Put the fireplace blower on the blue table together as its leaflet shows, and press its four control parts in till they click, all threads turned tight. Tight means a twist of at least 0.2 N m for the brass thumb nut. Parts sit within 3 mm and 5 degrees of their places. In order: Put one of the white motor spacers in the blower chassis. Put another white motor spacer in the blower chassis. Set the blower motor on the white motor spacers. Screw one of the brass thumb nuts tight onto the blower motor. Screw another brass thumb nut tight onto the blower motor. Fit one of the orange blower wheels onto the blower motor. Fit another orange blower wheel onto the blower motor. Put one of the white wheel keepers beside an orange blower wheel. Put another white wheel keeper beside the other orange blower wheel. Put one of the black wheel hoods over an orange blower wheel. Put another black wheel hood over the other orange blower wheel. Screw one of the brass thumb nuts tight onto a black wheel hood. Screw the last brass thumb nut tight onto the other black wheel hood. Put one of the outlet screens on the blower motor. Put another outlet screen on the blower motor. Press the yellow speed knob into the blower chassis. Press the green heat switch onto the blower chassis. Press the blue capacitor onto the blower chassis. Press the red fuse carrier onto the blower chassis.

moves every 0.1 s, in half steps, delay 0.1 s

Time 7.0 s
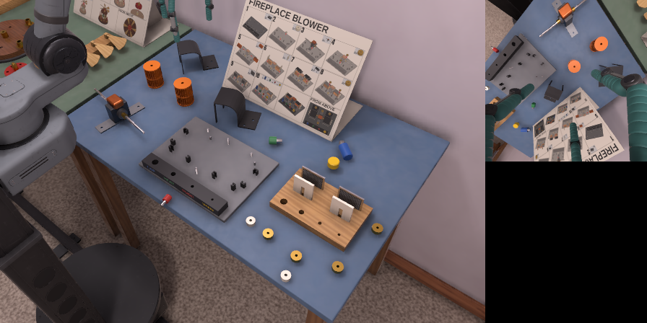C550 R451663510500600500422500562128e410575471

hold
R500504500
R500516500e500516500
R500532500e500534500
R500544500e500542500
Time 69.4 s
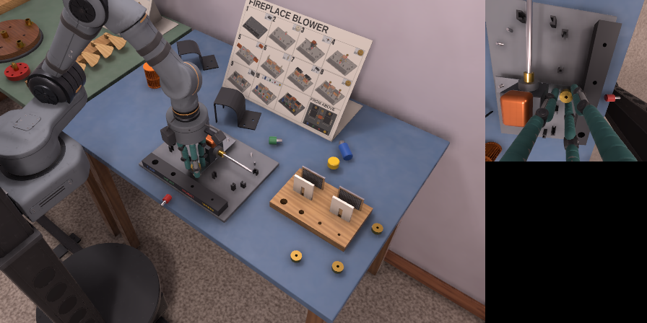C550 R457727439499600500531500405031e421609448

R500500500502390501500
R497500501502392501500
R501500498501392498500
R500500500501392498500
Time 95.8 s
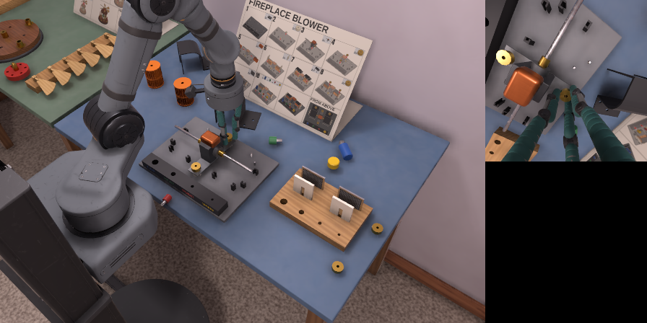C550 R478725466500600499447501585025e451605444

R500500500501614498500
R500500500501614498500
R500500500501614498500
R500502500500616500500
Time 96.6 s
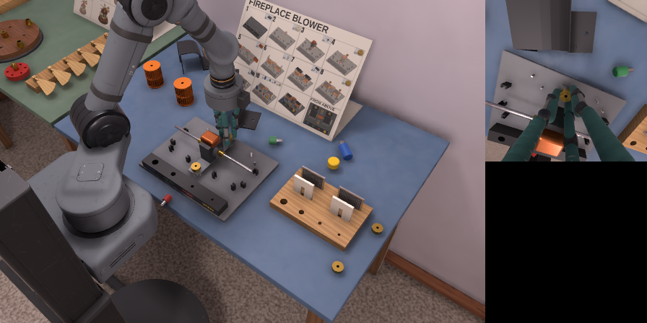C550 R478725465500600500593500537025e447608445

R500502500500614500500
R502502501500614500500
R502502501498614499500
R502502501499610497500
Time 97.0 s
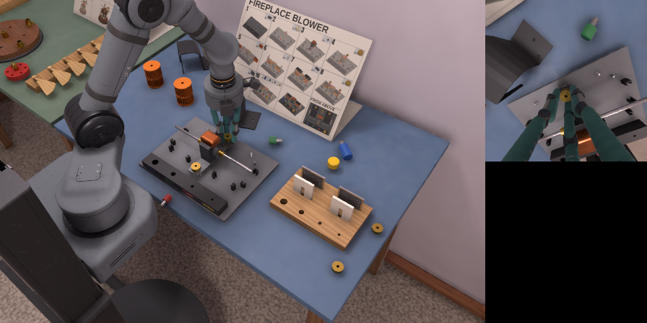C550 R478725465500600500588500452025e446609445

R502502501501574498500
R502502501500530500500
hold
hold
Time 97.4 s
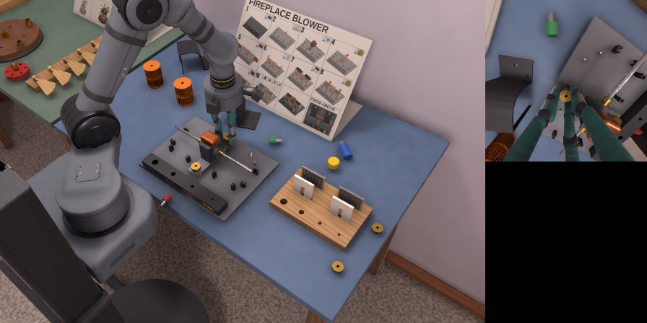C550 R478725465500600500558500418025e445609445

R502502501500498500510
R502502501500498500506
hold
hold
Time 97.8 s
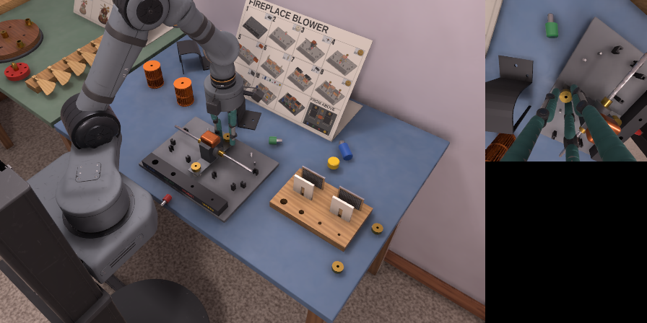C550 R478726465500600500558500419031e445610445

R498500499500496500500
R498500499500460500500
R500500500500416500500e496498498
R500500500500394500500
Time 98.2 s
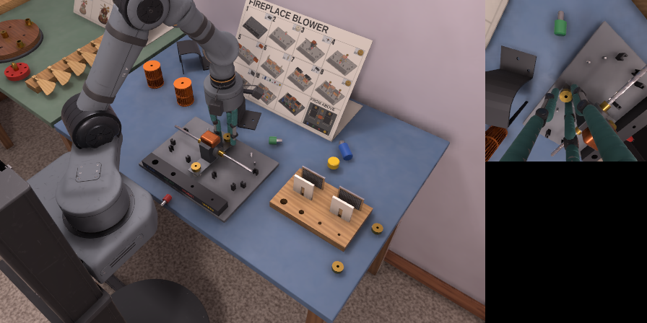C550 R478726465500600500575500433031e445609445

R500498500500388500500
R502500501500386500500
R500500500499386502500
R500500500499388502500
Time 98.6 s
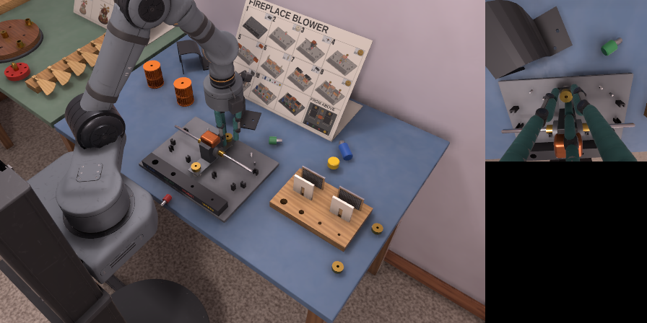C550 R478726465501600499599499513031e445609445

R500500500502388501500
R500500500502386501500
R500500500499386502500
R500500500499388502500
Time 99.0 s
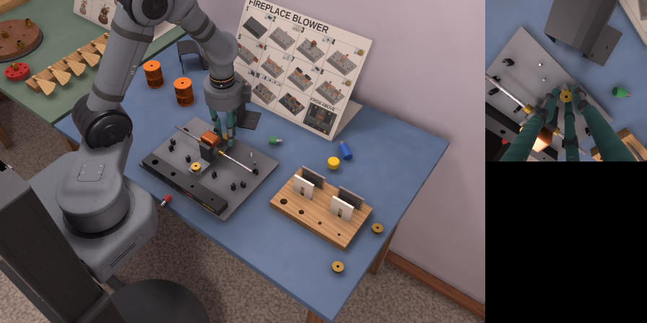C550 R478726465501600500563500577031e447607445

R500500500499388502500
R500500500502386501500
R500500500501386503500
R501500498499388502500
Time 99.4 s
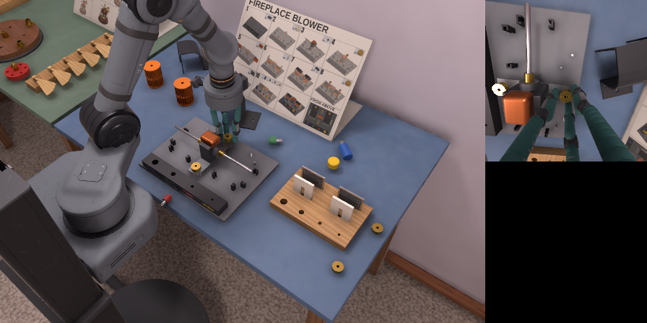C550 R478726466501600500471500596031e449606444

R501500498499388502500
R500500500502388501500
R500500500502388501500
R500500500499386502500
